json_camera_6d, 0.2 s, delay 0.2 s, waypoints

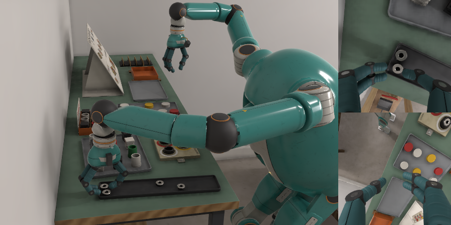R 29 -192 1639, -3 92 39, -78 22 -58, 35, tips 0 -27 146, 12 25 146, -12 25 146. L -182 220 1075, -7 93 36, 87 -13 48, 28, tips 0 23 129, 12 -22 131, -12 -22 131. Base. Camera 651, 2 -92 -40
{"right": {"position": [0.029, -0.192, 1.639], "rotation": [0.621, 0.320, -0.715, -0.783, 0.223, -0.580], "gripper": 0.035, "thumb": [0.000, -0.027, 0.146], "index": [0.012, 0.025, 0.146], "middle": [-0.012, 0.025, 0.146]}, "left": {"position": [-0.182, 0.220, 1.075], "rotation": [-0.491, -0.349, 0.798, 0.869, -0.125, 0.480], "gripper": 0.028, "thumb": [0.000, 0.023, 0.129], "index": [0.012, -0.022, 0.131], "middle": [-0.012, -0.022, 0.131]}, "base": [0.000, 0.000, 0.000]}

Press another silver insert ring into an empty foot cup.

{"right": {"position": [0.029, -0.192, 1.639], "rotation": [0.622, 0.333, -0.709, -0.783, 0.228, -0.579], "gripper": 0.035, "thumb": [0.000, -0.027, 0.146], "index": [0.012, 0.024, 0.146], "middle": [-0.012, 0.024, 0.146]}, "left": {"position": [-0.193, 0.221, 1.069], "rotation": [-0.492, -0.353, 0.796, 0.863, -0.077, 0.499], "gripper": 0.028, "thumb": [0.000, 0.022, 0.129], "index": [0.012, -0.022, 0.131], "middle": [-0.012, -0.022, 0.131]}, "base": [0.000, 0.000, 0.000]}
